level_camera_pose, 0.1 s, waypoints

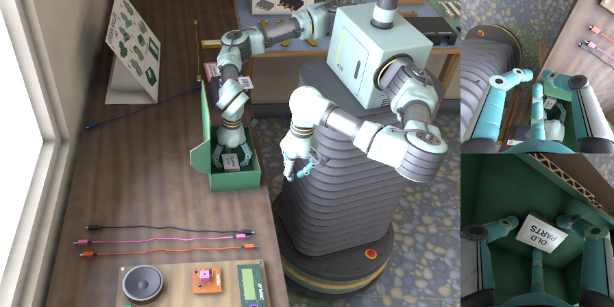R 35 1073 1099, 0 100 0, 15 0 -99, 67, tips 0 -41 146, 37 21 147, -35 21 147. L 203 922 899, 0 100 0, -53 0 -85, 17, tips 0 17 147, 14 -8 147, -14 -8 146. Base. Camera 1892, 2 69 72, 100 -3 0
R509768525500600500515500401067t500500500i500500500m500500500 L551731475500600500447500415017t500500500i500500500m500500500 B500500500

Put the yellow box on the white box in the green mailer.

R509768525500600500515500401070t500499500i501501500m499501500 L551731475500600501448500415017i500501500 B500499500
